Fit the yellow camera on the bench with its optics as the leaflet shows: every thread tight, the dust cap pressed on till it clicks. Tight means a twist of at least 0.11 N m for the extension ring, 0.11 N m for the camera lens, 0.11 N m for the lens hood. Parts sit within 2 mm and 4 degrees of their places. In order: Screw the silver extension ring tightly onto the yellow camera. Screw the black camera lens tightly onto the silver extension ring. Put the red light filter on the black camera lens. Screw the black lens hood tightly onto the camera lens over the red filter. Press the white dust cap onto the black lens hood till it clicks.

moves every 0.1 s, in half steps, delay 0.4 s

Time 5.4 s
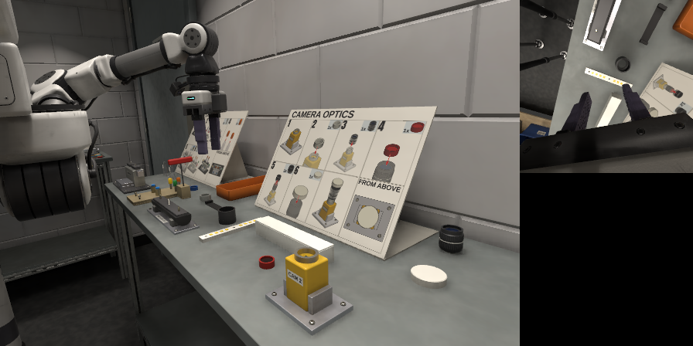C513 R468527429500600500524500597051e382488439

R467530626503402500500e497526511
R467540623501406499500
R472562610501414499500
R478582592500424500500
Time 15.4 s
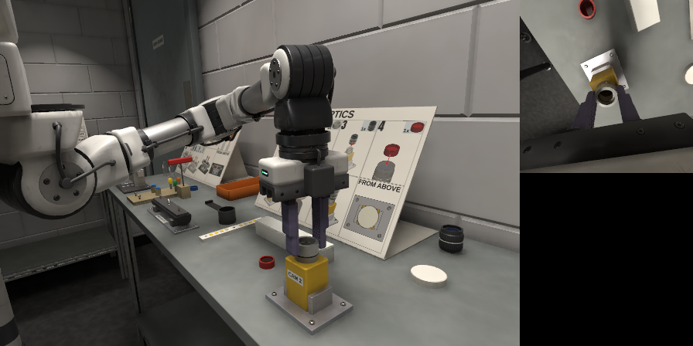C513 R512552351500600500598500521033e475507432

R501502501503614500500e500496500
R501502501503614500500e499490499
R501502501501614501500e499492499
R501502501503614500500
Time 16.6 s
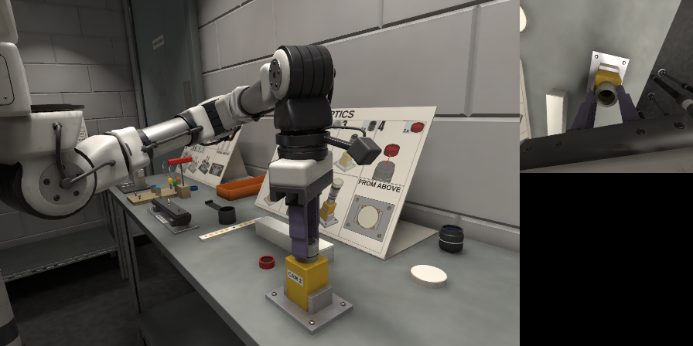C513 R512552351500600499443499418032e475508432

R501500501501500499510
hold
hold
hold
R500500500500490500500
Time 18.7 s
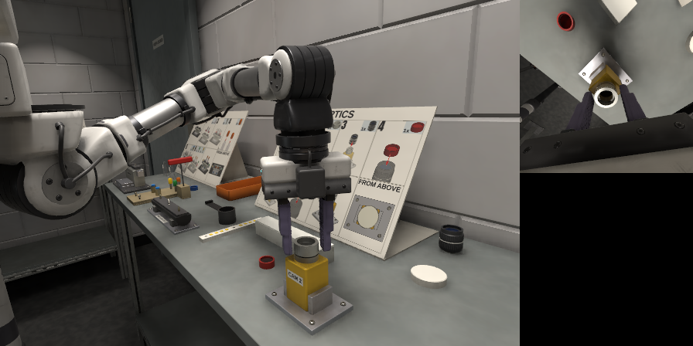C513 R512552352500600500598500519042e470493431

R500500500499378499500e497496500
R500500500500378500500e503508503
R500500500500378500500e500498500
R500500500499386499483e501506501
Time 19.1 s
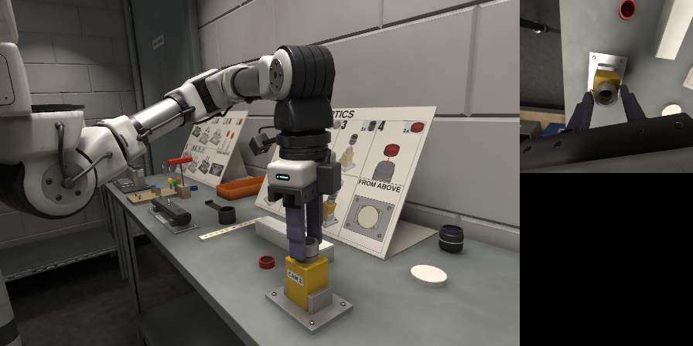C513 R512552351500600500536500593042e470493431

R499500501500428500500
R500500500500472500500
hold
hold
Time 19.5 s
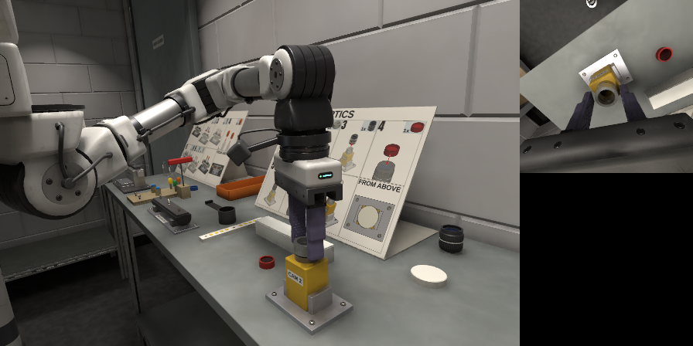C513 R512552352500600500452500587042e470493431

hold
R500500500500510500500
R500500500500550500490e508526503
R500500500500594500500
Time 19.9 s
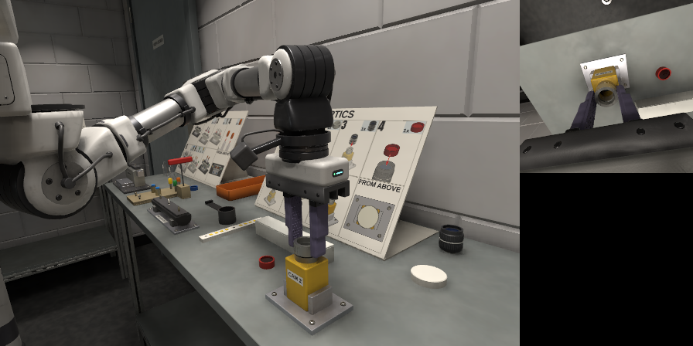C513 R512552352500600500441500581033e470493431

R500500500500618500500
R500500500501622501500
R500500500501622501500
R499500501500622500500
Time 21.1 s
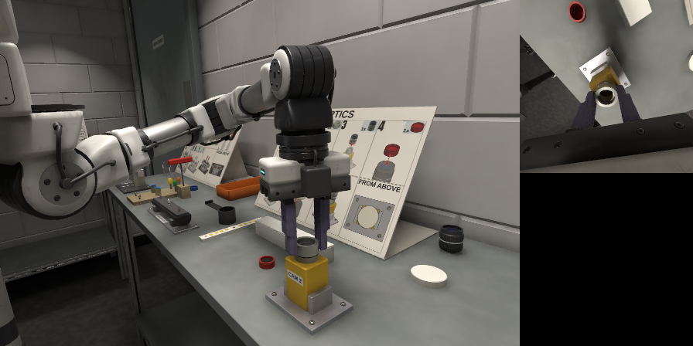C513 R512552351500600500600500505033e475507432

R501500501500622500500e496492501
R501500501503622500500e499490499
R501500501503622500500e500496500
R501500501500622500500
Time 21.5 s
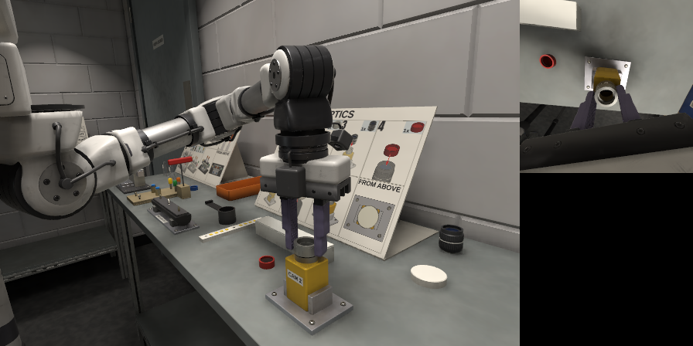C513 R512552351500600500566500425033e475507432

R501500501503622500500e500496500
R501500501503614500514e499488499
R501500501501572499509
R501500501500528500500
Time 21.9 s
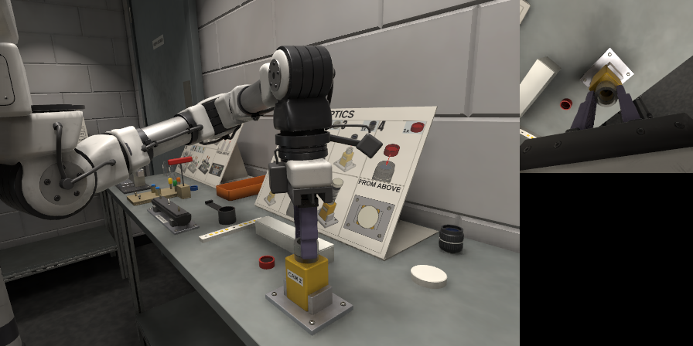C513 R512552351500600499483499401033e475508432

hold
R500500500500492500500
R500500500501450499500
R500500500500404500500
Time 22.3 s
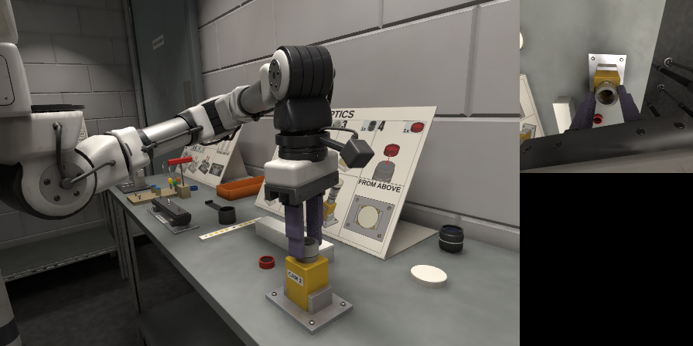C513 R512552352500600500435500424043e475507432

R499500499500382500500
R499498499500378500500
R500500500499378499500
R500500500499378499500
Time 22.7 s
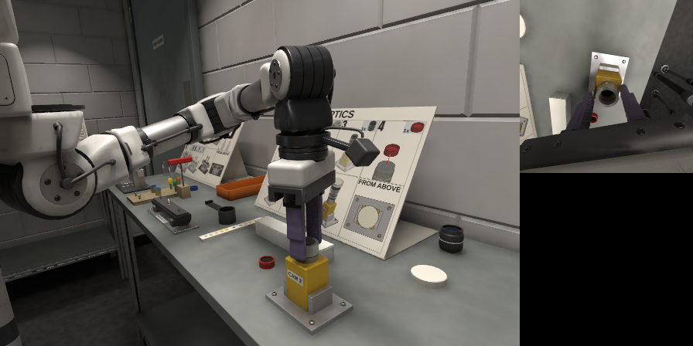C513 R512552352500600500464500407042e474503432

R500500500499378499500e492478497
R500500500497378500500e494490500
R500500500497378500500e500502500
R500500500500378500500e499496501
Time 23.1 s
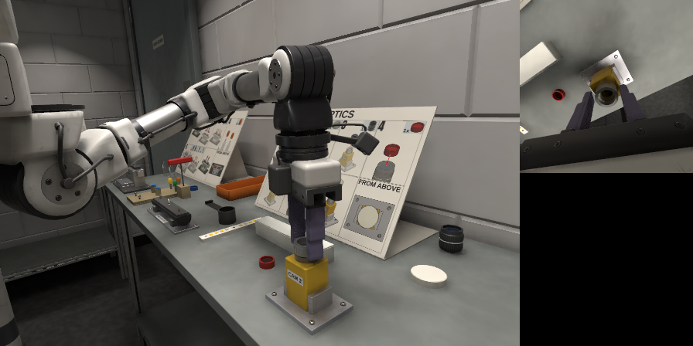C513 R512552352500600500540500409042e471496432

R501500499500378500500e503504500
R501500499499378499500e500500500
R500500500499378499500e503510503
R499500501500378500500e499498501
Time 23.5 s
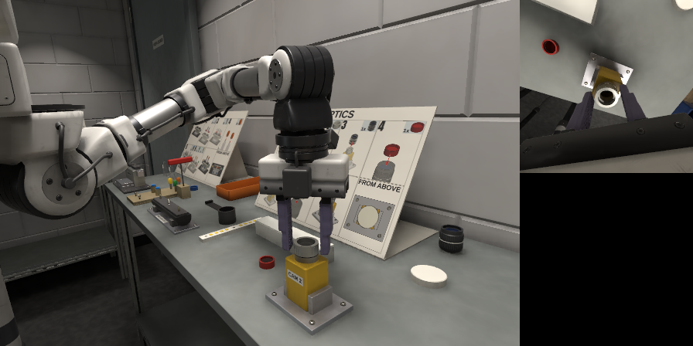C513 R512552352500600500597500475042e470493431

R500500500500378500500e501504501
R500500500499378499500e497496500
R500500500499378499500e499500501
R500500500500378500500e499496501
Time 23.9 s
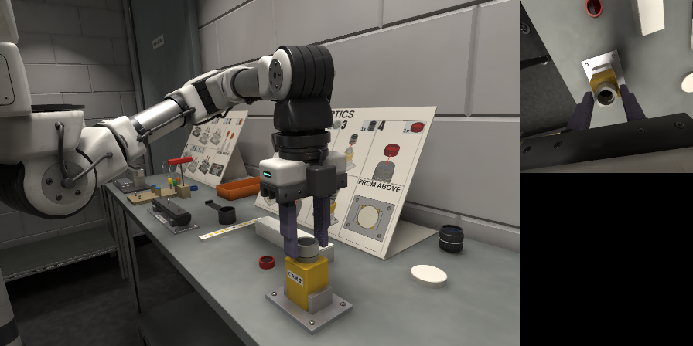C513 R512552352500600500573500568042e470493431

R501500499499378499500e503506500
R500500500499386499500e500498497
R500500500500426500500
hold
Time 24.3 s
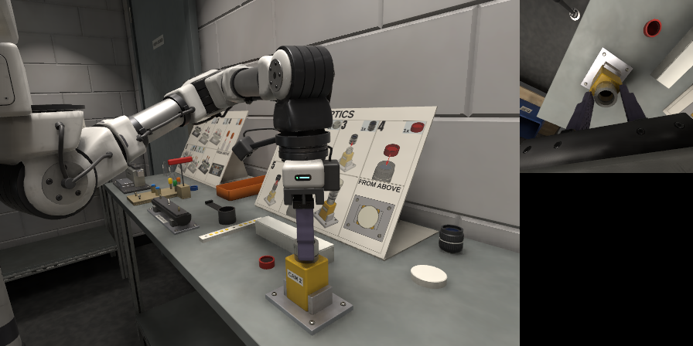C513 R512552352500600500504500600042e470493431

R500500500500496500500
hold
R500498500500500500483
hold
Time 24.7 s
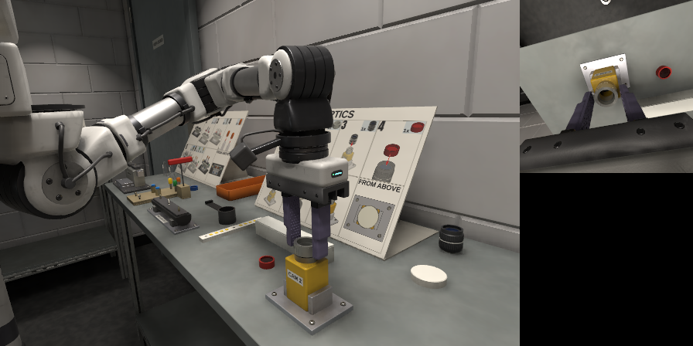C513 R512552352500600500441500581042e470492431

R500500500
hold
hold
hold
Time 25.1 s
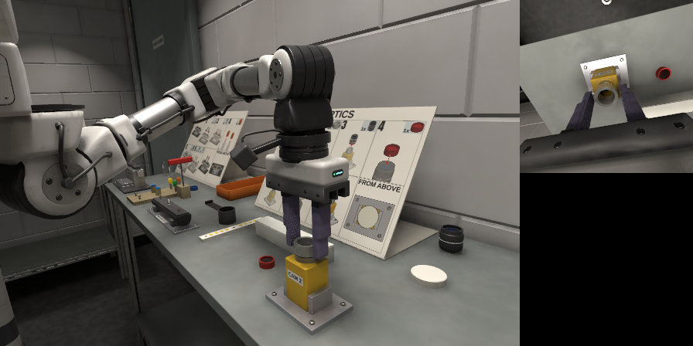C513 R512552352500600500441500581042e470492431

R500500500500508500491
R500500500500550500500
R500500500500596500500
R500500500500618500500
R500500500500622500500e517550504
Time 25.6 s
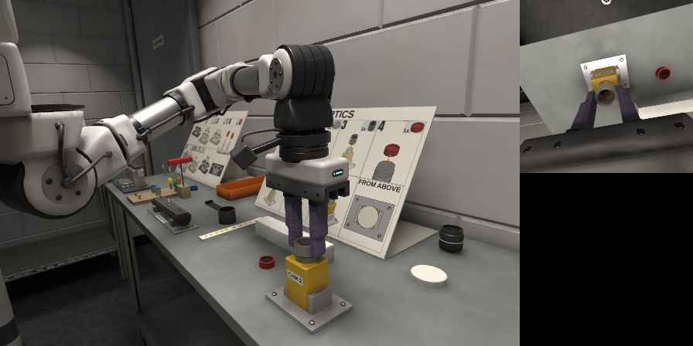C513 R512552352500600500441500581033e470492431

R500500500501622501500
R501500501501622501500
R500500503501622501500e504516502
R500500503503622500500e501500499
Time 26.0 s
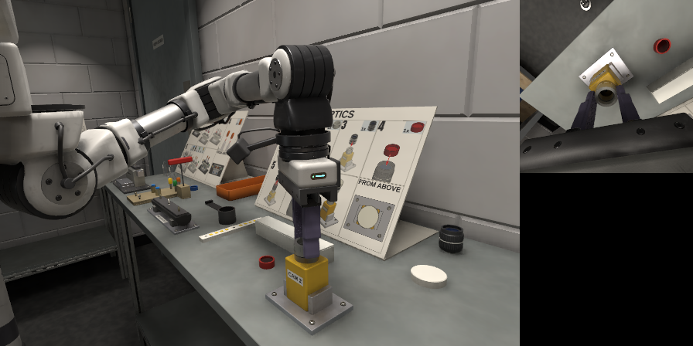C513 R512552351500600500495500600032e472498432

R500500503503622500500
R501500501503622500500e500496500
R501500501501622499500
R501500501501622499500e496490501
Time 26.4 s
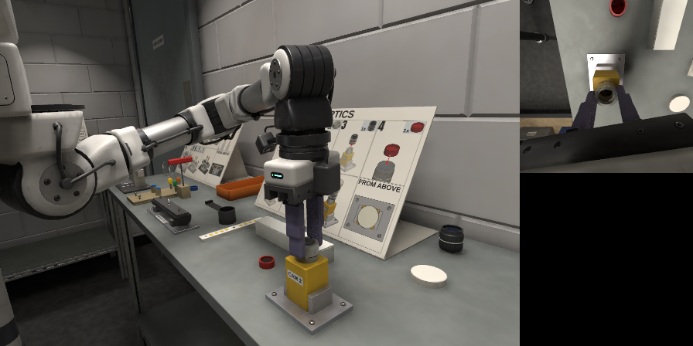C513 R512552351500600499582500557032e474506432

R501500501503622500500e497492503
R501500501503622500500e501498499
R501500501501622499500e497492500
R501500501501622499500
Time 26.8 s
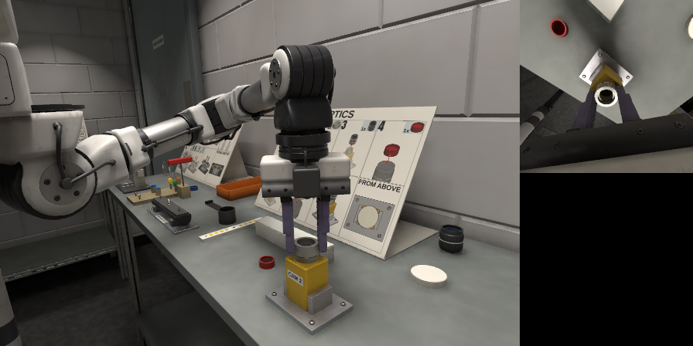C513 R512552351500600499599500483032e475507432

R501500501503622500500e500490497
R501500501503622500500
R501500501501622499500e506516498
R501500501501614499514
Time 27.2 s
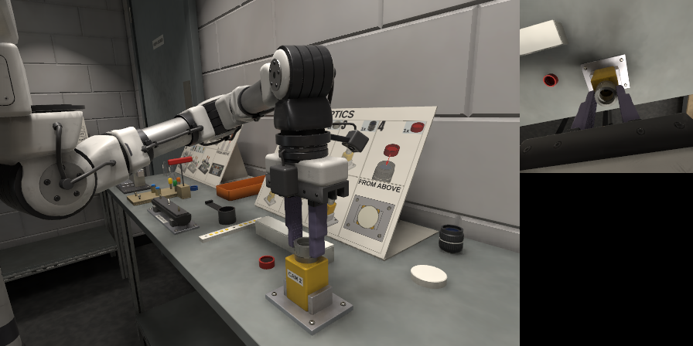C513 R512552351500600499538499407032e475507432

R501500501501572499510
hold
R501500501501504499500
hold
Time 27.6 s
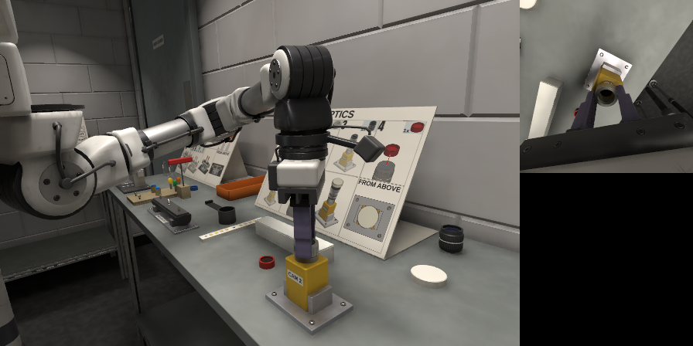C513 R512552351500600499452499412032e476510432

hold
R500500500500492500500
R500500500500450500500
R500500500500404500500
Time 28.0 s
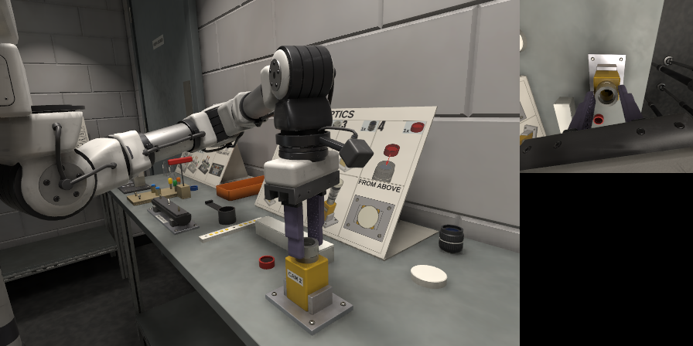C513 R512552352500600499434499425045e476511432

R499500499500382500500
R500500500500378500500
R500500500499378499500
R500500500499378499500
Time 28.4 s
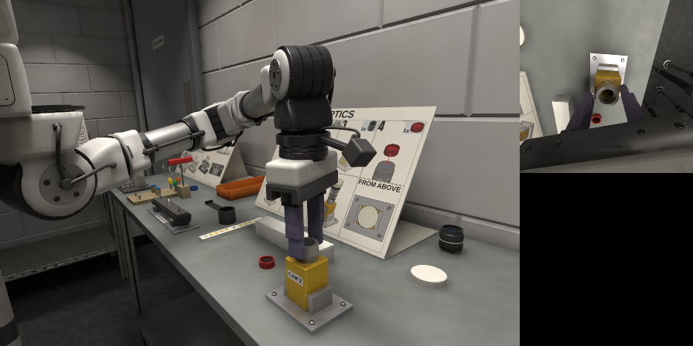C513 R512552352500600500454500411042e475507432

R499500499497378500500
R499500499497378500500
R500498500499378499500e495482497
R500500500500378500500e499490499
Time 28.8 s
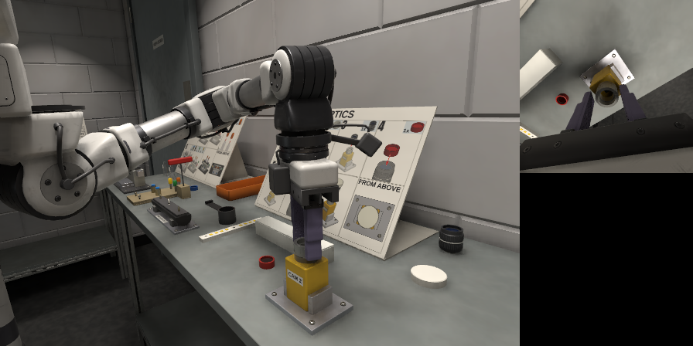C513 R512552352500600500530500405042e473501432

R501500499497378500500e503506500
R500500500499378499500e497498500
R500500500499378499500e501508501
R500500500500378500500e499494499
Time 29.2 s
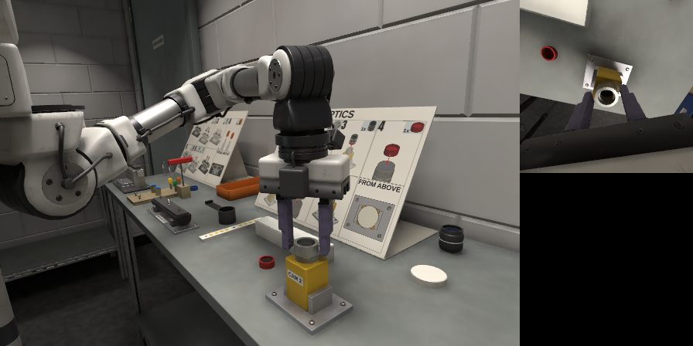C513 R512552352500600500593500464042e470493431

R500500500499378501500e501504501
R500500500500378500500e499496501
R500500500499378499500e501506501
R500500500499378499500e497496500
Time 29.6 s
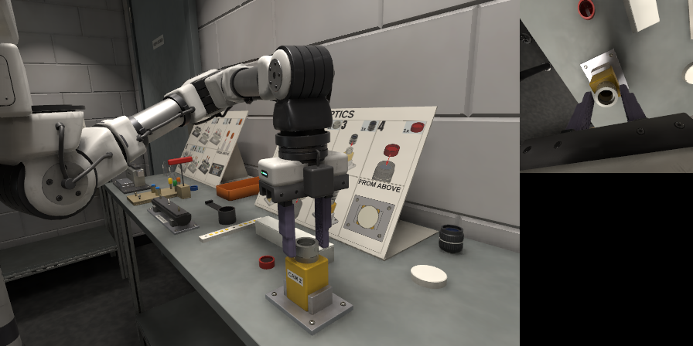C513 R512552352500600500586500550042e470494431

R500500500500378500500e501504501
R500500500500386500483e499494499
R500500500500428500500
R500500500500472500500
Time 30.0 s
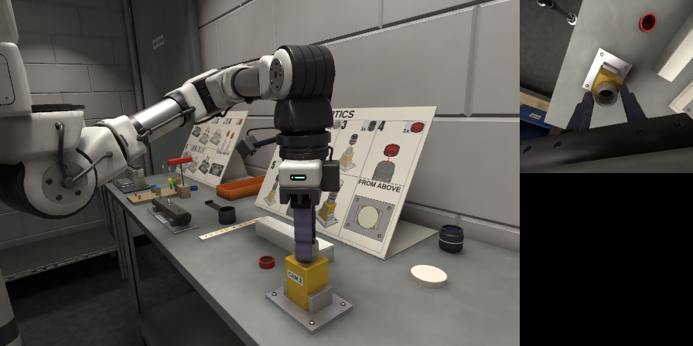C513 R512552351500600500515500599042e470494431

hold
hold
hold
R500500500500508500500
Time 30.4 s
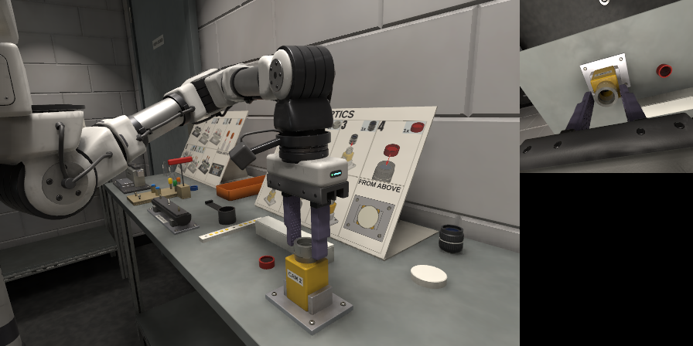C513 R512552352500600500443500582042e470492431

R500500500500548500500
R501500501500590500490
R501500501500610500500
R501500501501614499500e517548504
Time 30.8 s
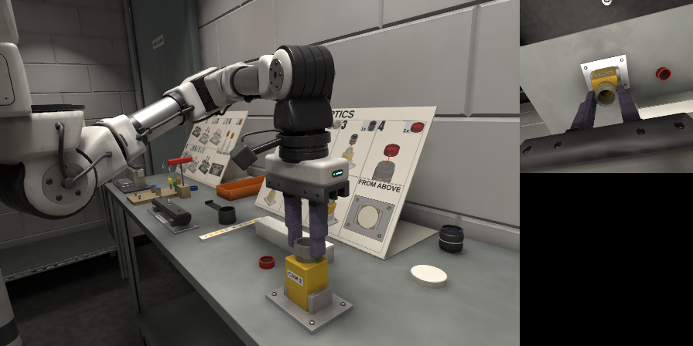C513 R512552351500600500441500581033e470492431

R501500501501616499500
R501500501501616501500
R501500501503616500500
R501500501501616499500e501502499
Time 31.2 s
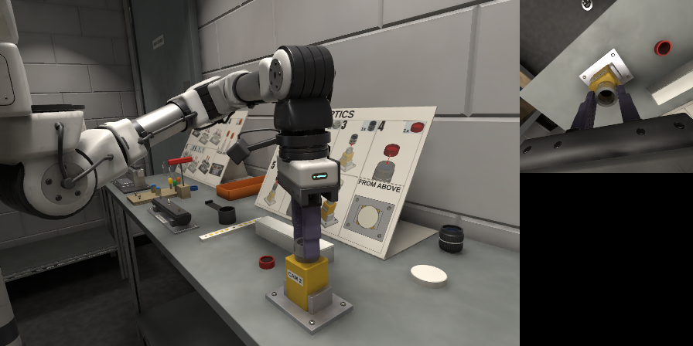C513 R512552351500600500502500600033e473501432

R501500501500614500500
R501500501501614499500e497494500
R501500501501616499500e497492500
R501498501501616499500
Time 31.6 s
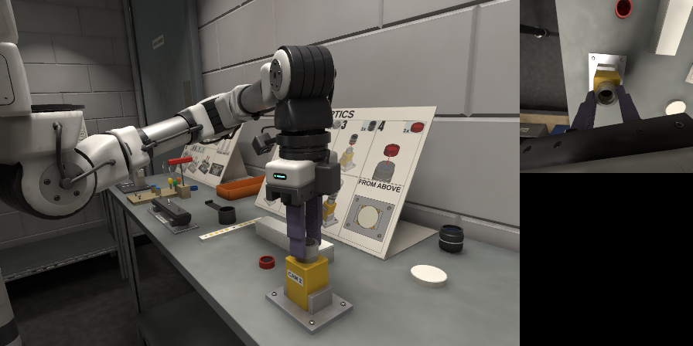C513 R512552351500600500569500572033e475507432

R501498501501616499500e499492499
R501498501501616499500
R501498501501614499500e499498501
R501498501503614500500e497488500
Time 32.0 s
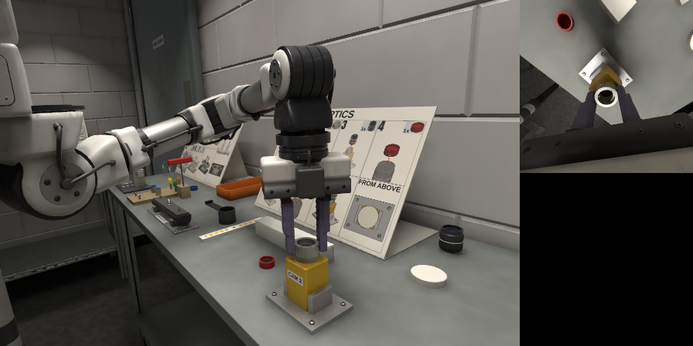C513 R512552351500600499600500496033e474506432

R501498501503616500500
R501498501501616499500e497492500
R501498501501616499500e497492500
R501498501503610500500
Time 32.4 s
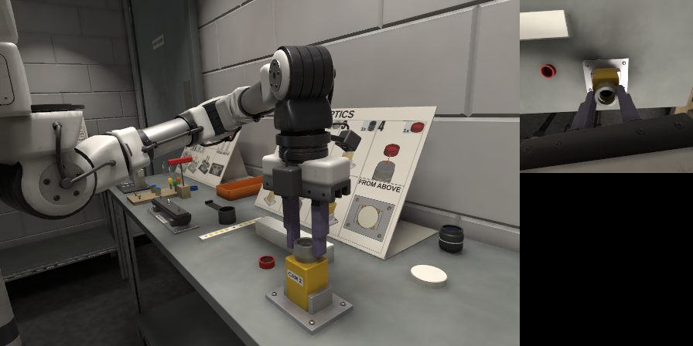C513 R512552351500600499555500416033e475506432

R501498501503586500500
R501498501501556499500
R501498501501528499500
hold
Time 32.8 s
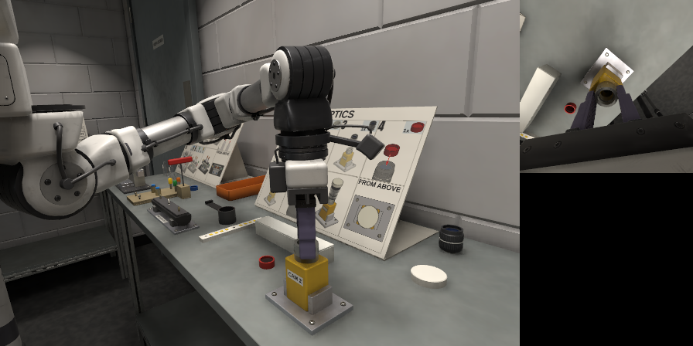C513 R512552351500600499483499401033e474506432

hold
R500500500500500500500
hold
hold
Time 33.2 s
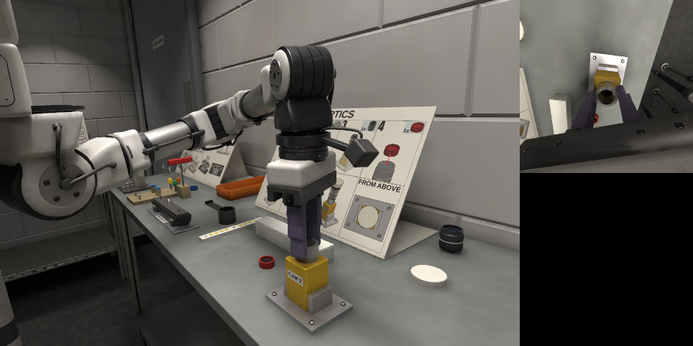C513 R512552351500600499442499419033e476510432

hold
hold
hold
hold
hold
R500500500500500500514
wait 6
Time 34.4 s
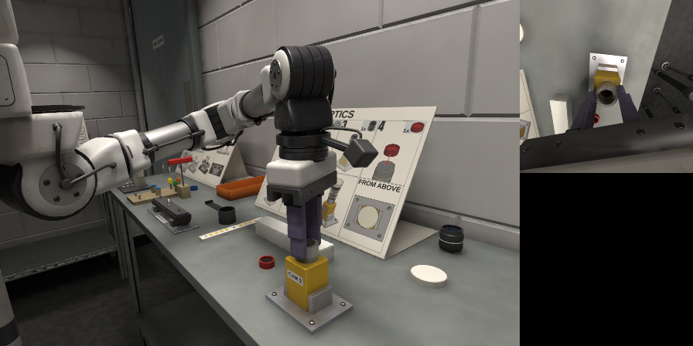C513 R512552351500600499442499419033e476510432

R500488500500498500500e496480498
R500468500501496499500e487448498
R519454507499474496500e483440496
R550454517496446493507e486452496
R576468526495424491500
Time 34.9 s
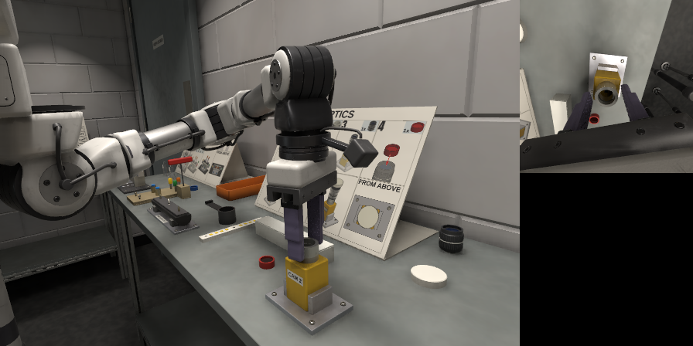C513 R512552351500600499441499419047e476510432

R590486532498412489500
R592500531499408487500
R589506531501406486500
R585508532502406487500
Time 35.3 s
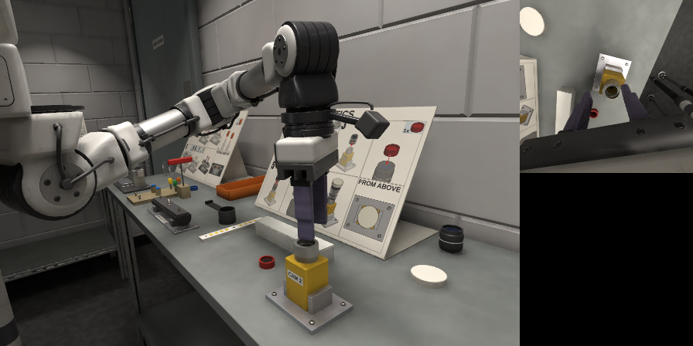C513 R517544353503600499459500409047e473500432

R582508532503406489500
R580508530506406489500
R579510531509406489500
R580510533512408492500
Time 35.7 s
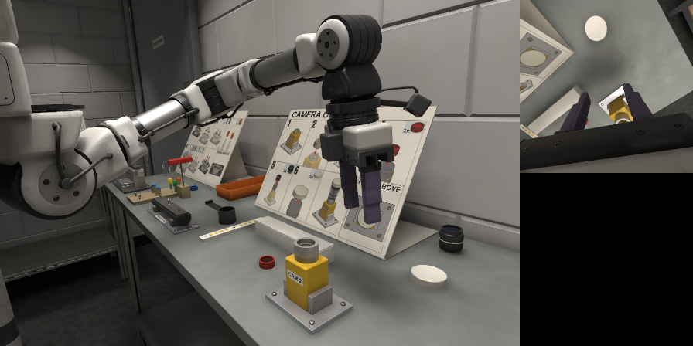C513 R536543360510599503524500403054e474494428

R582510534512408495500
R584510535512410495500
R584514535511414498500
R584522535510428499500
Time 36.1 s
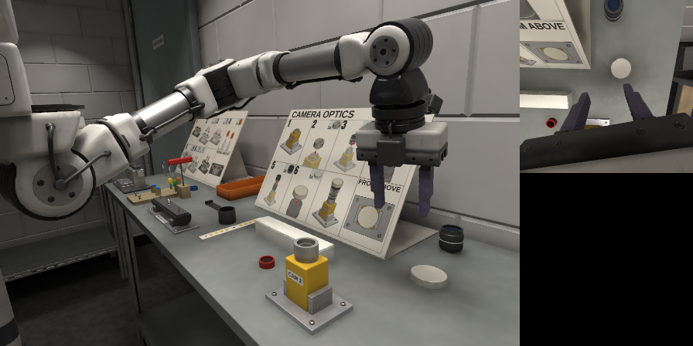C513 R553545367511598516581500441054e481489419

R580536536506452500500
R566544535504476499500
R537544526
R513536515501500499500
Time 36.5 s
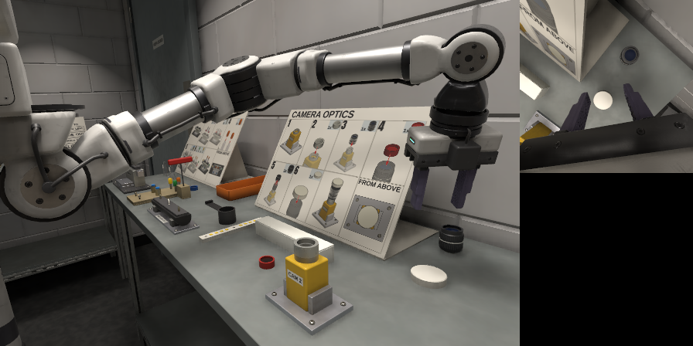C513 R573547375496596528600501510054e496494398

R502522506
hold
hold
hold
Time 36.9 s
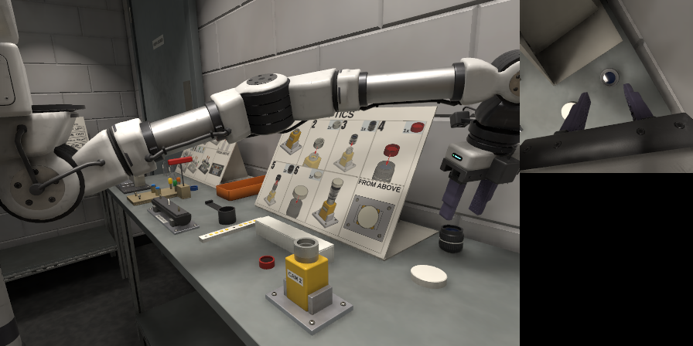C513 R583555381492595530596500526054e502501389

R502512506
R502526511
R502542517
R499550517
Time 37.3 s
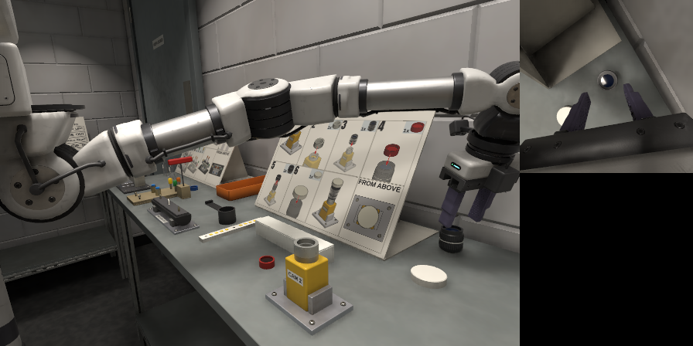C513 R584557382492595530597500526054e502502390

R498544515
R498532510
R498516504
hold
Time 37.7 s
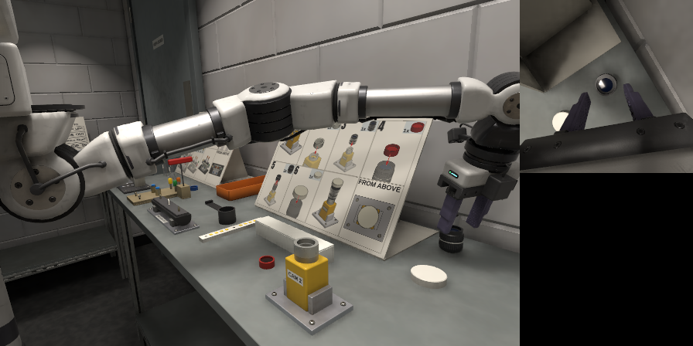C513 R584562384492595530597500526054e502505391

hold
hold
hold
R500500500500500500460
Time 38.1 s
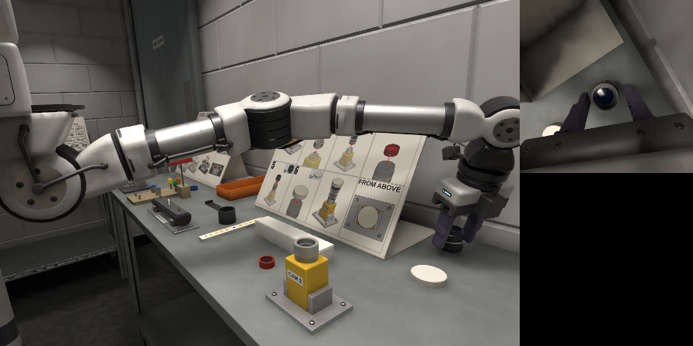C513 R584569386492595530597500526054e502508394

R500500500500500500460
R500500500500500500460
R500500500500500500460
R500500500500500500490
R500500500500500500490
R500490497500498500490
R500472492500494500500
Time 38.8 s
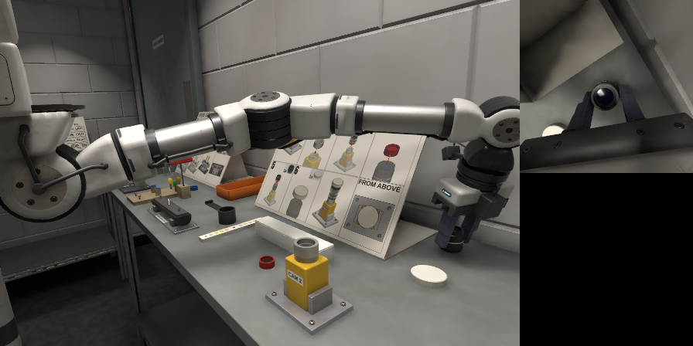C513 R584569386492595530597500526037e502508394

R495446480500472500500
R484424466500440500500
R467420454499416501500
R450432450499406501500
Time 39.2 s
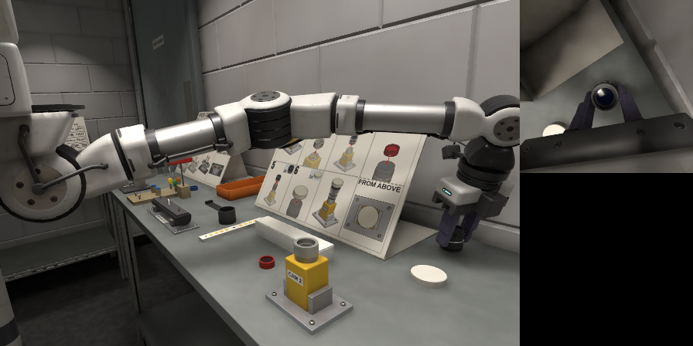C513 R584568386492595530596500527037e502507394

R439450450500402503500
R433462452500400503500
R432472451499400501500
R431480452499400501500
